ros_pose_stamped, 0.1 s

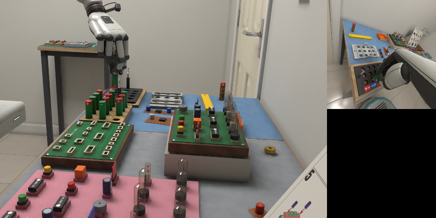R 502 219 101, 1 0 -100, 71 -71 1, 8, tips 21 52 176, 34 81 178, 9 83 177, -14 60 79, -31 59 72. Base. Camera 769 -942 338, -8 95 -31, 100 9 4
pose: {position: {x: 0.5017, y: 0.2193, z: 0.1006}, orientation: {x: 0.924, y: 0.383, z: 0.004, w: 0.004}}
gripper: {position: 0.0079}
thumb: {thumb_x: 0.0214, thumb_y: 0.0525, thumb_z: 0.1764}
index: {index_x: 0.0335, index_y: 0.0806, index_z: 0.1781}
middle: {middle_x: 0.0091, middle_y: 0.0828, middle_z: 0.1774}
ring: {ring_x: -0.0141, ring_y: 0.0601, ring_z: 0.0793}
little: {little_x: -0.0310, little_y: 0.0594, little_z: 0.0719}
base: {forward: 0.0000, left: 0.0000, turn_left: 0.000}

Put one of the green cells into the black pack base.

pose: {position: {x: 0.5014, y: 0.2199, z: 0.0852}, orientation: {x: 0.924, y: 0.383, z: 0.008, w: 0.007}}
gripper: {position: 0.0000}
thumb: {thumb_x: 0.0223, thumb_y: 0.0646, thumb_z: 0.1724}
index: {index_x: 0.0329, index_y: 0.0751, index_z: 0.1762}
middle: {middle_x: 0.0089, middle_y: 0.0771, middle_z: 0.1748}
ring: {ring_x: -0.0146, ring_y: 0.0599, ring_z: 0.0793}
little: {little_x: -0.0302, little_y: 0.0592, little_z: 0.0726}
base: {forward: 0.0002, left: -0.0002, turn_left: 0.000}
